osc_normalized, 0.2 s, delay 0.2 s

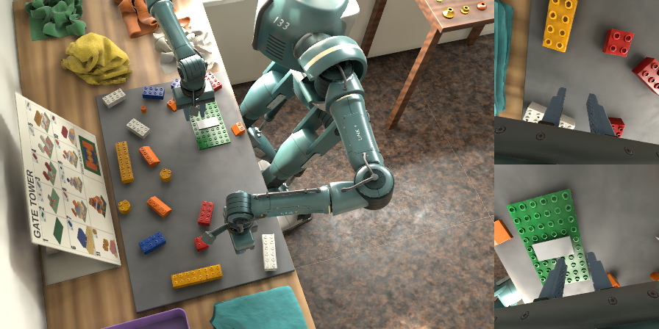R 351 22 54, 0 -1 -100, 100 -8 0, 34. L 385 449 58, -1 0 -100, -8 -100 0, 34. Base. Camera 626 932 1373, -23 -45 -86, -92 38 5

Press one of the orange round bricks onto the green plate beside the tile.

[0.210, -0.155, 0.015, 0.010, -0.010, 0.000, 0.38, 0.000, -0.003, 0.001, 0.000, 0.000, 0.000, 0.39, 0.000, 0.000, 0.000]
